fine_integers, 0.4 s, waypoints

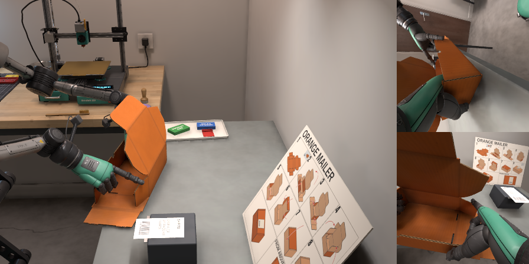R 487 -109 906, 18 44 -88, 92 -38 0, 79, tips 22 -3 125, 26 148 91, 6 34 79, -9 31 74, -19 32 69. L 584 112 879, 67 -8 -74, 22 97 9, 5, tips 13 -35 124, 20 -55 124, 4 -55 124, -12 -54 120, -27 -55 109. Base. Camera 691 -1222 1571, 4 91 -41, 100 -4 -1
48699,-10905,90623,-23356,-15627,-5823,7927,2163,-344,12530,2580,14796,9130,597,3371,7899,-871,3082,7351,-1923,3212,6917,58358,11249,87896,3102,23783,41,469,1304,-3517,12403,1970,-5497,12384,386,-5476,12420,-1193,-5388,12043,-2712,-5542,10922,0,0,0

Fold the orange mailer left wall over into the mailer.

44420,-14035,95309,-23537,-18373,-6890,8876,1486,-644,12430,2088,9774,12545,371,9523,12542,-1287,9608,12118,-2750,9612,10677,57890,11410,86189,3810,23516,944,0,2028,-7300,10392,1981,-3811,11638,486,-4777,12021,-1192,-5171,11941,-2721,-5577,10923,-7,9,1
